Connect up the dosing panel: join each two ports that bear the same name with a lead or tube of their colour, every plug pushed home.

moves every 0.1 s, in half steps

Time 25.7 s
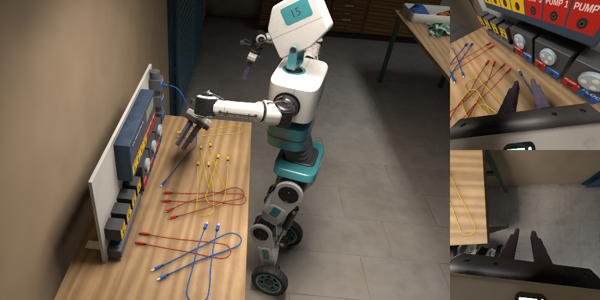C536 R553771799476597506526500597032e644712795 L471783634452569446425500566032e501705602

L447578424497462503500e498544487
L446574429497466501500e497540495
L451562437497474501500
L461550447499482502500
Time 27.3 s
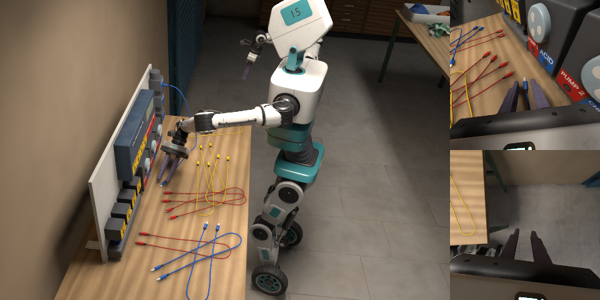C536 R553771799476597506526500597032e643712795 L455811610469567433409500542032e501722599

L500518500
hold
L500502500
L500500500500500500468
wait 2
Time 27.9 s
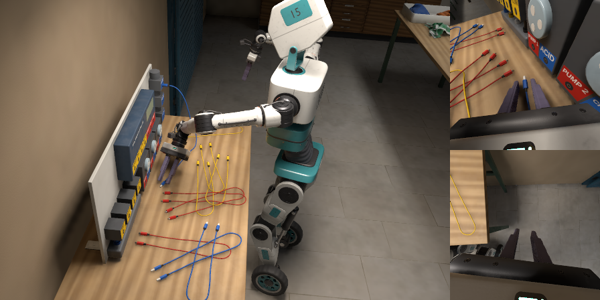C536 R553771799476597506526500597032e643712795 L455813610469567433409500542032e501724600

hold
hold
hold
hold
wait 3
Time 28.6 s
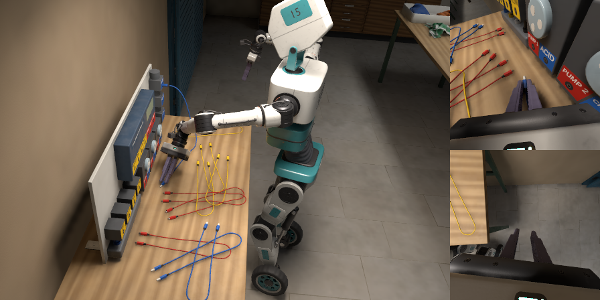C536 R553771799476597506526500597032e643712795 L455813610469567433409500542012e501724600

hold
hold
L501490503
L502478507500502500500
L503464509504504499500
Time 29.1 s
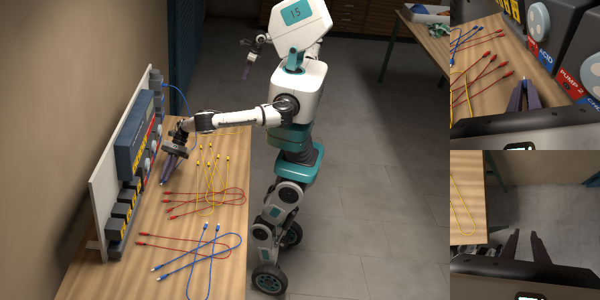C536 R552771799476597506526500597032e643712795 L456811610468567433409500542012e501722599

L506458508508508496500
L506464506516518491500
L507476504524530485500
Re500498500 L510486501528540480500e527460408
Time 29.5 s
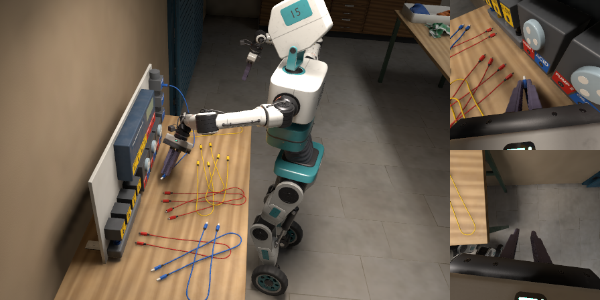C536 R552771799476597506526500597032e643712795 L457803612464579450419499558012e503714586

L511494499527546477500
L512496496519552481500
L513494492510556489500
L513494487502560494500
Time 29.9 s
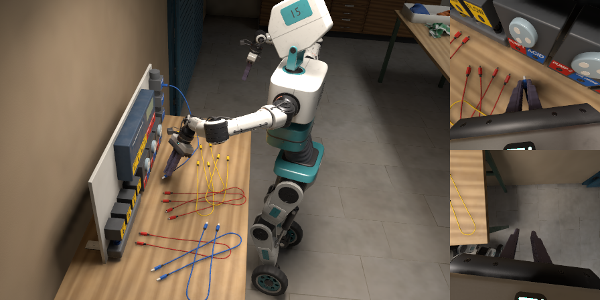C536 R553771799476597506526500597032e643712795 L460801611459588476449499586012e512710566

L512494489497560501500
L508494488496556513500
L504494489494552525500
Re502500501 L499494491495546534500e561530442
